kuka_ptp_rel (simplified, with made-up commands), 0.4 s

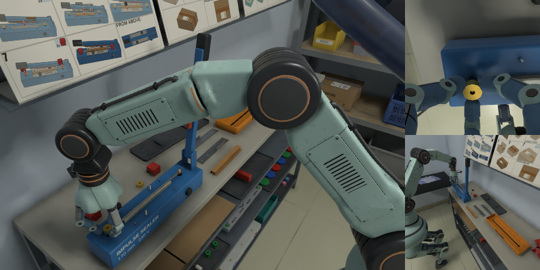R joints -28 25 80 -6 65 154, 477 255 930, 0 0 -100, -56 -83 0, 19, tips 0 -17 146, 15 9 146, -16 9 147. Torso joints 165. Base. Camera 50 498 1489, 47 -68 -57, -82 -58 1

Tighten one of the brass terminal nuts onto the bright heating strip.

PTP_REL {A1 -0.04, A2 -0.09, A3 -0.12, A4 -0.07, A5 0.21, A6 -12.16}
GRIP(21.5)
